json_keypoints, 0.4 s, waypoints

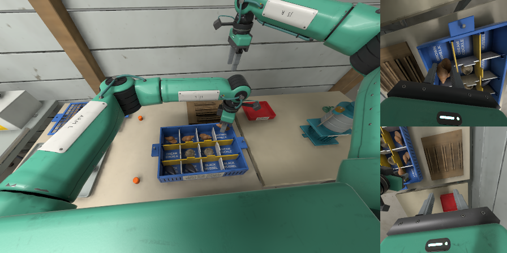R 677 -247 302, 1 0 -100, 100 1 1, 50. L 474 -196 113, 0 1 -100, -91 42 1, 34. Base. Camera 128 -9 580, 61 -5 -79, -9 -100 0
{"right": {"points": [676.5, -247.7, 422.3, 642.5, -247.7, 302.0, 712.2, -247.2, 302.5]}, "left": {"points": [474.7, -198.2, 232.6, 449.6, -185.1, 112.9, 498.9, -207.8, 112.4]}, "base": [0.0, 0.0, 0.000]}

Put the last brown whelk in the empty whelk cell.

{"right": {"points": [676.5, -247.1, 422.3, 642.5, -247.2, 302.1, 712.3, -246.8, 302.6]}, "left": {"points": [480.6, -212.2, 182.2, 459.1, -201.2, 62.2, 503.3, -221.6, 62.3]}}
